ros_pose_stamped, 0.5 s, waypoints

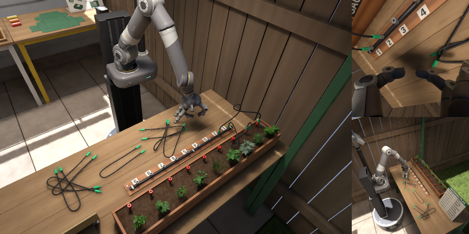R 513 233 923, 16 26 -95, -51 -81 -30, 23, tips 0 -24 158, 30 125 157, 0 22 160, -30 123 158. Base. Camera 1258 -405 1873, -59 39 -70, 52 85 4
pose: {position: {x: 0.5128, y: 0.2330, z: 0.9233}, orientation: {x: -0.949, y: 0.275, z: -0.043, w: 0.148}}
gripper: {position: 0.0231}
thumb: {thumb_x: 0.0000, thumb_y: -0.0242, thumb_z: 0.1577}
index: {index_x: 0.0303, index_y: 0.1248, index_z: 0.1570}
middle: {middle_x: 0.0000, middle_y: 0.0222, middle_z: 0.1600}
ring: {ring_x: -0.0303, ring_y: 0.1232, ring_z: 0.1584}
base: {forward: 0.0000, left: 0.0000, turn_left: 0.000}

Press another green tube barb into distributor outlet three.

pose: {position: {x: 0.4733, y: 0.1734, z: 0.8700}, orientation: {x: -0.904, y: 0.426, z: 0.032, w: -0.033}}
gripper: {position: 0.0233}
thumb: {thumb_x: 0.0000, thumb_y: -0.0240, thumb_z: 0.1576}
middle: {middle_x: 0.0000, middle_y: 0.0229, middle_z: 0.1598}
ring: {ring_x: -0.0303, ring_y: 0.1246, ring_z: 0.1574}
base: {forward: 0.0001, left: 0.0000, turn_left: 0.000}
